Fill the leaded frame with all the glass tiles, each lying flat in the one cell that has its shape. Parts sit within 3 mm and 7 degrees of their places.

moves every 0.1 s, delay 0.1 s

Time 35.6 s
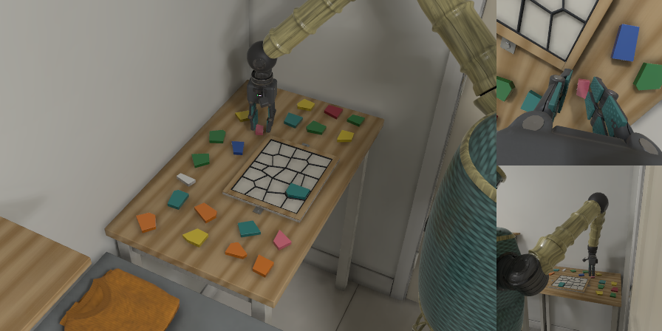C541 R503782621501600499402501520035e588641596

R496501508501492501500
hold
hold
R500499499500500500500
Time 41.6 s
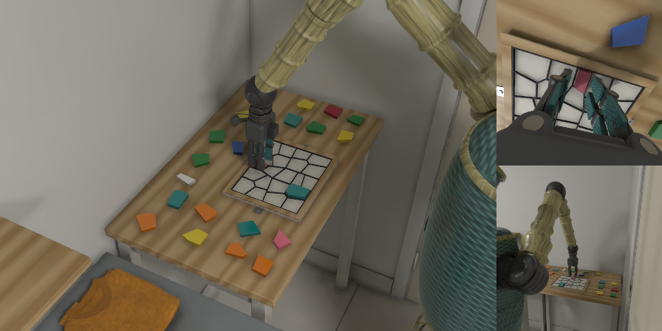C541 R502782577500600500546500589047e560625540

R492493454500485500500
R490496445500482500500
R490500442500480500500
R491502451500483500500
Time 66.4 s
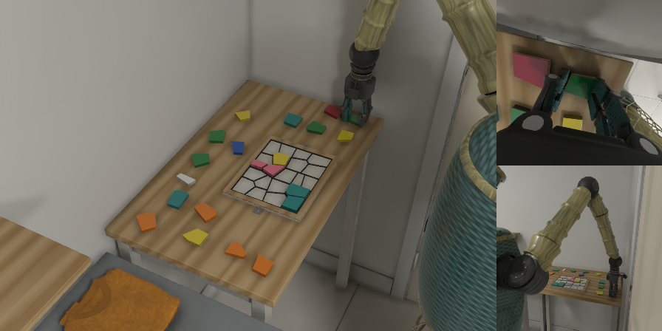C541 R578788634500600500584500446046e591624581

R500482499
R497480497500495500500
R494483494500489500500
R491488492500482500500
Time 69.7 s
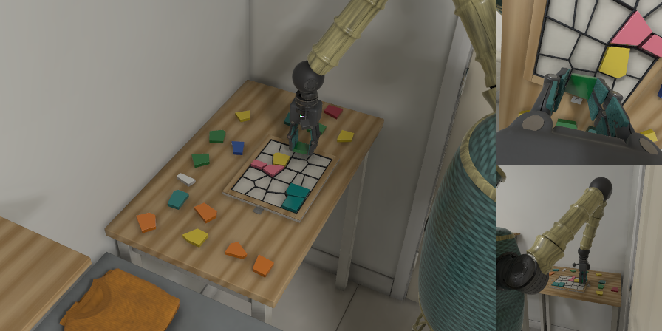C541 R534781592500600500408500539046e605626593

R500508499500499500500
R499510499
R499509500
R500506500
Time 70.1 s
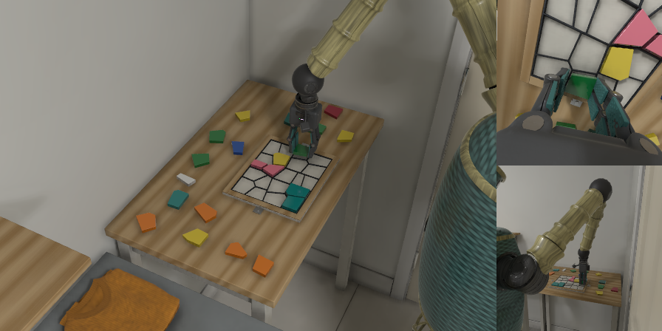C541 R533784592500600500408500538046e603628593

R501503499
R500501499
R500501499500500500510
R500500500500500500507
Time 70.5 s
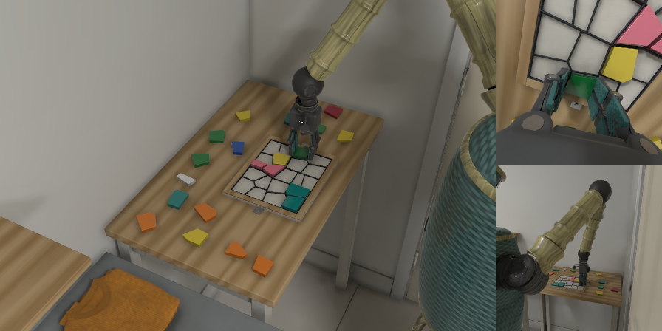C541 R534786592500600500408500538046e601629593

hold
hold
hold
hold
R500493499
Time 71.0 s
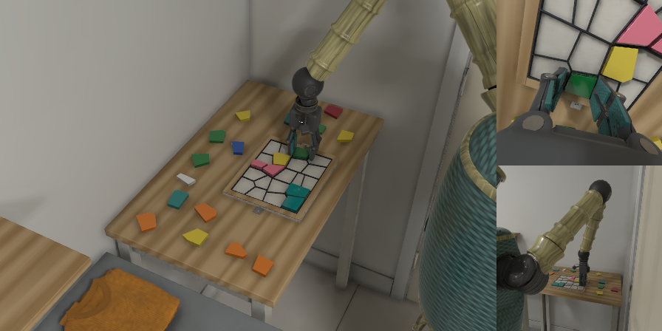C541 R534786592500600500408500538053e601629593

R498487499500501500512
R492485499500504500500
R484488498500507500500
R472491498500511500500
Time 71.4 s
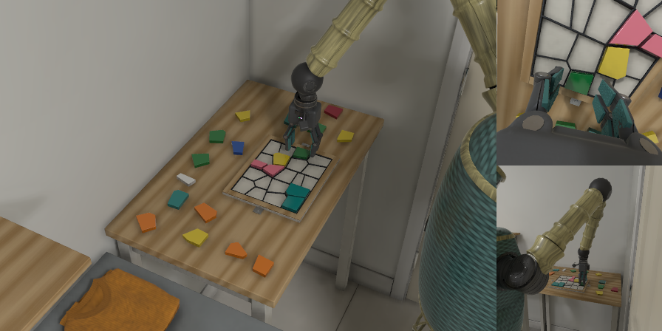C541 R532782592500600500409500541065e603627592

R463493498500515500500
R455495496500519500500
R449497496500522500500
R444499496500524500500
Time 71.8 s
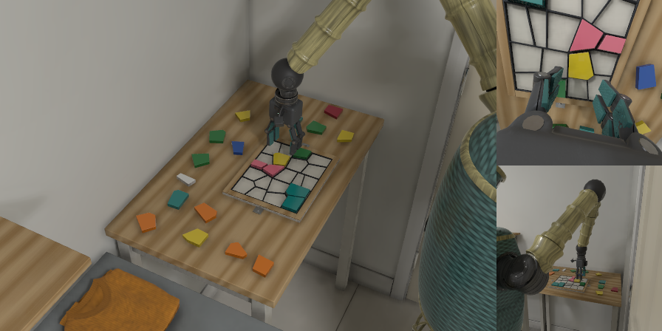C541 R517779591500600500420500560065e593628587

R442500496501525500500e458515480
R441501495501525501500e458518479
R441503495500525501500
R443505496500524501500
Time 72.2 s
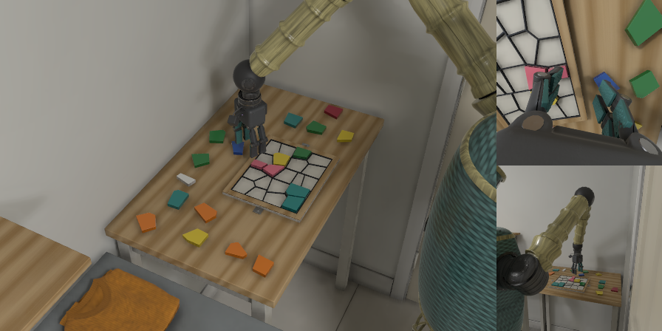C541 R491779589501600500448501586065e574634578

R447507497500523501500
R453508498501521501500
R461507498501517501500
R470505498501513501500
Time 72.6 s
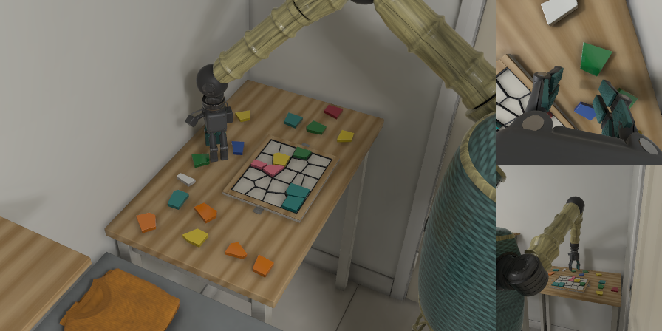C541 R470781587501600499478501597065e557646569

R479504499500509501500
R490502500500504501500
hold
hold
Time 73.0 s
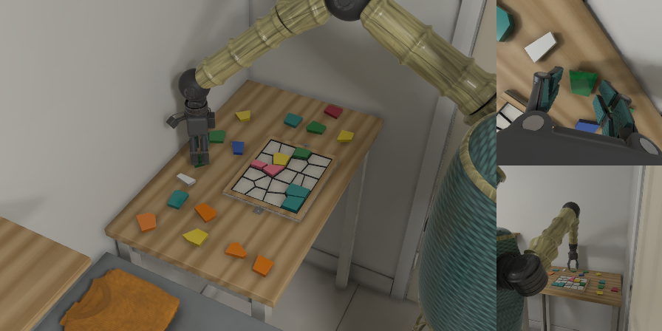C541 R458784586501600500495501600065e551652565

hold
hold
hold
hold
hold
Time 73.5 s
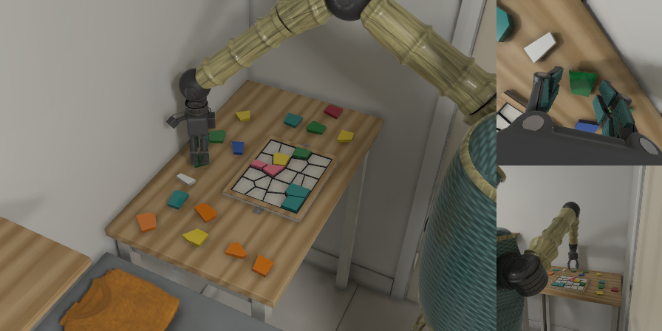C541 R458784586500600500495500600065e551652565

R500500501
hold
hold
R501499499
hold
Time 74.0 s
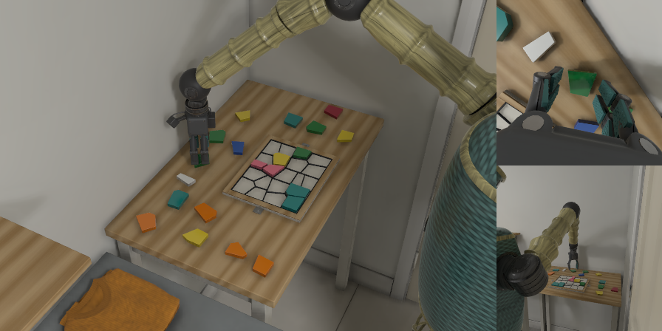C541 R458784587500600500495500600065e551652566

R500502500
R500508500500501500500
R500511500
R500510500
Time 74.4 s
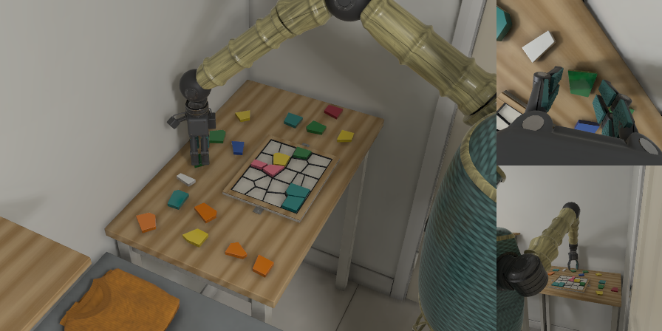C541 R458785587500600500496500600065e551653566

R500508500
R500505500
hold
hold
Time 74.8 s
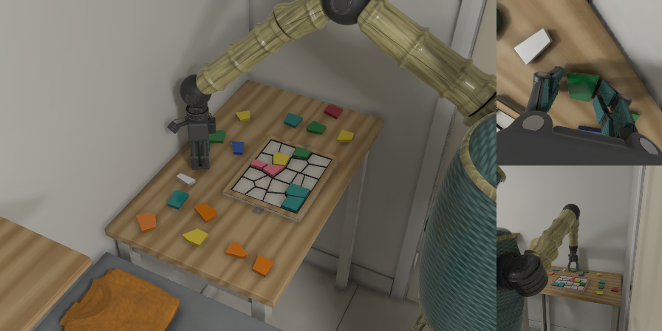C541 R458789587500600500496500600065e549655566

R500499499500500500487
hold
R500500500
hold
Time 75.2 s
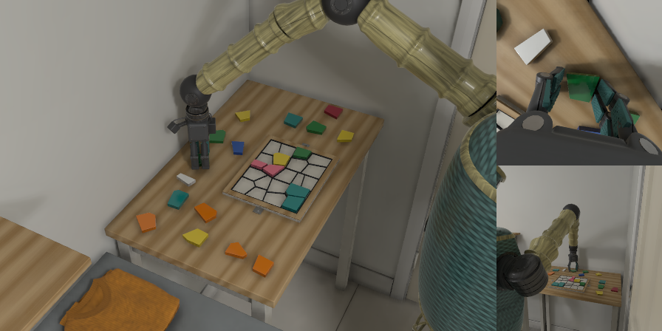C541 R458789587500600500496500600053e549655566

R500500500500500500497
hold
R500500500500500500496
R500500500500500500509
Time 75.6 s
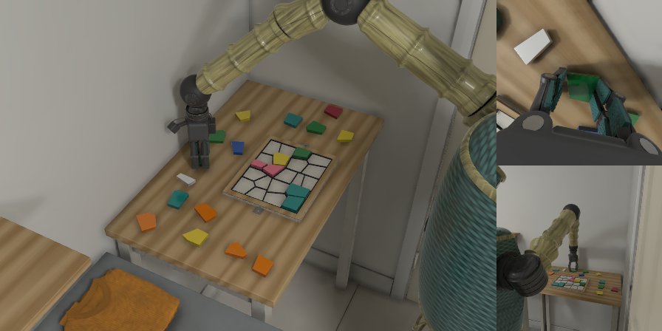C541 R458789587500600499496501600052e549655566

hold
hold
hold
R500491500
R502483499
